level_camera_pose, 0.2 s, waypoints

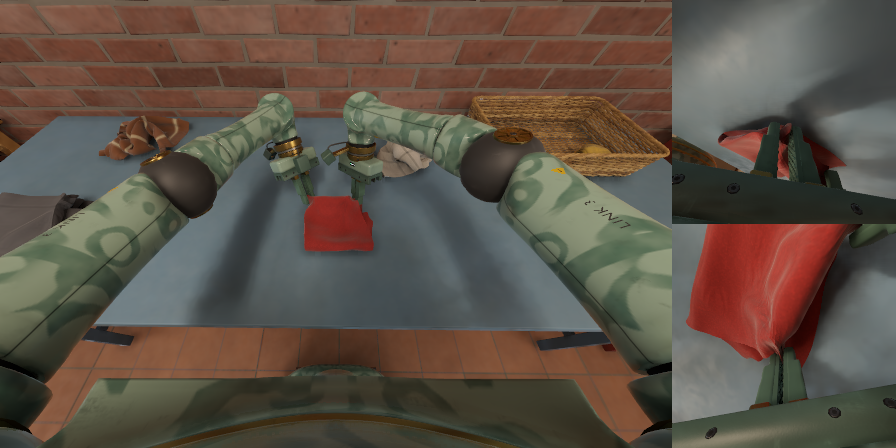R 58 467 394, 0 95 -32, -62 25 74, 2. L -75 464 397, 29 84 -45, 73 12 68, 12. Base. Head 0 56. Camera 497, 0 83 56, 100 0 0
R514617348500595468438525574002 L481616349529584455573512568012 B500500500 E500500

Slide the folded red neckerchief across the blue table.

R515618349500595468438525574001 L481616350529584455573512568006
